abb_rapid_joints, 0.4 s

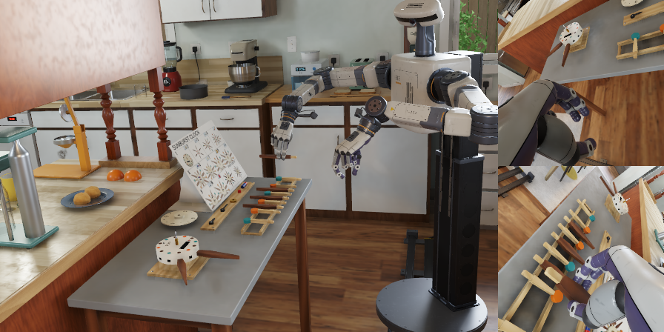R joints 76 66 -88 109 78 -43 -15, 542 -250 947, 18 -11 -98, 55 83 0, 20, tips 15 29 124, 23 64 125, 6 64 125, -10 42 56, -22 42 51. L joints 69 70 -70 127 53 -74 59, 500 268 1019, 0 0 -100, -100 -1 0, 32, tips 15 -24 124, 24 -70 125, 6 -70 125, -10 -40 66, -21 -39 59. Torso joints 730. Base. Camera 1229 1795 1593, -24 -92 -30, -96 28 -8
T_ROB_R: MoveAbsJ [75.7,65.8,-88.3,109.2,78.0,-42.7,-15.1], vmax, fine, tool0;
T_ROB_R: g_MoveTo 19.7;
T_ROB_R: Set_thumb [15.0,29.3,124.3];
T_ROB_R: Set_index [23.4,64.0,125.3];
T_ROB_R: Set_middle [5.6,64.0,124.9];
T_ROB_R: Set_ring [-10.4,42.0,55.9];
T_ROB_R: Set_little [-21.9,41.5,51.2];
T_ROB_L: MoveAbsJ [69.4,69.5,-70.1,126.6,53.2,-74.3,59.4], vmax, fine, tool0;
T_ROB_L: g_MoveTo 31.5;
T_ROB_L: Set_thumb [14.9,-23.6,124.2];
T_ROB_L: Set_index [24.1,-69.9,125.2];
T_ROB_L: Set_middle [6.4,-70.3,125.5];
T_ROB_L: Set_ring [-9.7,-39.9,66.2];
T_ROB_L: Set_little [-21.0,-38.7,59.3];
Set_torso [729.6];
Set_base [0.0,0.0,0.0];

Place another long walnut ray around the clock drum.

T_ROB_R: MoveAbsJ [75.7,65.5,-88.3,109.0,77.9,-42.8,-15.0], vmax, fine, tool0;
T_ROB_R: g_MoveTo 5.0;
T_ROB_R: Set_thumb [16.9,47.3,119.1];
T_ROB_R: Set_index [21.8,54.4,122.4];
T_ROB_R: Set_middle [6.0,55.7,121.8];
T_ROB_R: Set_ring [-10.1,41.9,55.9];
T_ROB_R: Set_little [-21.5,41.5,51.1];
T_ROB_L: MoveAbsJ [69.4,69.5,-70.1,126.3,53.4,-74.0,59.1], vmax, fine, tool0;
T_ROB_L: g_MoveTo 32.0;
T_ROB_L: Set_thumb [15.0,-23.2,124.3];
T_ROB_L: Set_index [24.1,-69.4,125.2];
T_ROB_L: Set_middle [6.5,-69.6,125.4];
T_ROB_L: Set_ring [-9.7,-39.9,66.3];
T_ROB_L: Set_little [-21.6,-38.7,59.3];
Set_base [41.7,61.5,0.2];
